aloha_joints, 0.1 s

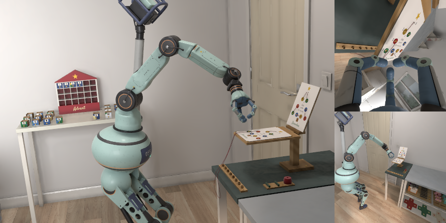R joints -2 28 88 -62 48 103, 620 -146 1030, 36 -65 -67, 33 -58 74, 14, tips 0 -15 133, 13 7 133, -13 8 133. Torso joints 248. Base. Camera 901 -1901 1517, -34 91 -24, 94 34 -7
[-0.031, 0.490, 1.532, -1.081, 0.844, 1.797, 0.10, 0.000, -0.015, 0.133, 0.013, 0.007, 0.133, -0.013, 0.008, 0.133, 0.248, 0.000, 0.000, 0.000]

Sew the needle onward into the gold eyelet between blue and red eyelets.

[0.040, 0.506, 1.419, -0.831, 0.820, 1.502, 0.10, 0.000, -0.015, 0.133, 0.013, 0.007, 0.133, -0.013, 0.008, 0.133, 0.248, 0.000, 0.000, 0.000]
